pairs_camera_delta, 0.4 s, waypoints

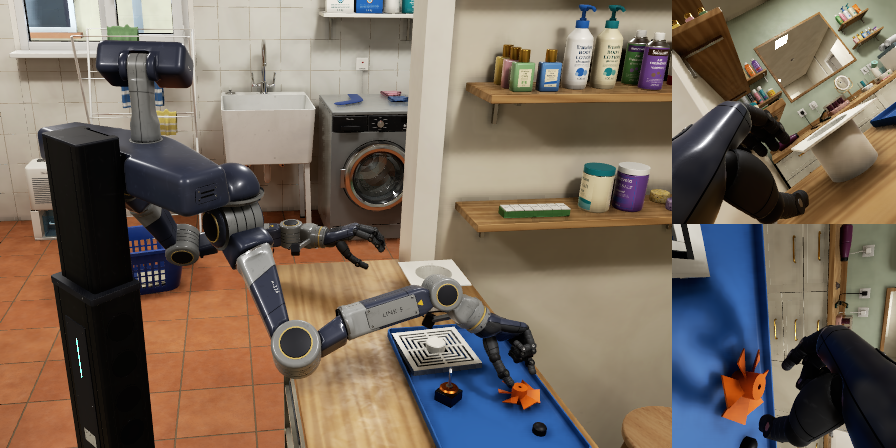R 367 299 1309, 40 90 -20, 78 -21 59, 35, tips 15 12 125, 15 82 126, 6 43 75, -10 40 66, -21 39 60. L 96 86 1758, 77 64 0, -57 69 45, 54, tips 15 -13 124, 21 -81 125, 4 -81 125, -12 -82 122, -27 -84 109. Base. Camera 815, 2 -93 -37

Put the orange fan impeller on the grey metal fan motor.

R: position x=+0 y=+13 z=+6 grip=-8 thumb thumb_x=+0 thumb_y=+6 thumb_z=+0 index index_x=+0 index_y=-6 index_z=+0 middle middle_x=+0 middle_y=+1 middle_z=+0 ring ring_x=+0 ring_y=+1 ring_z=+0 little little_x=+0 little_y=+0 little_z=+0 | L: position x=+0 y=+0 z=+0 grip=+1 thumb thumb_x=+0 thumb_y=+0 thumb_z=+0 index index_x=+0 index_y=+1 index_z=+0 middle middle_x=+0 middle_y=-1 middle_z=+0 ring ring_x=+0 ring_y=+0 ring_z=+0 little little_x=+0 little_y=-1 little_z=+0 | base forward=+0 left=+0 turn_left=+0.0
